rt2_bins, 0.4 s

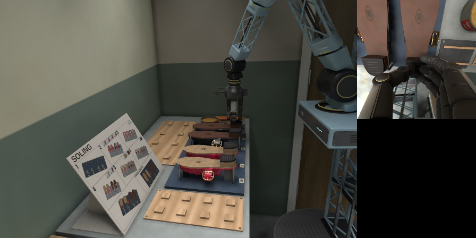R 465 -210 124, 0 0 -100, -14 -99 0, 10, tips 0 -16 174, 30 17 178, 0 18 177, -30 17 178. Camera 593 1146 604, 12 -94 -33, -99 -10 -6

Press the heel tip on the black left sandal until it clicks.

0 128 128 113 128 128 128 222 128 126 129 128 128 128 128 128 128 128 129 128
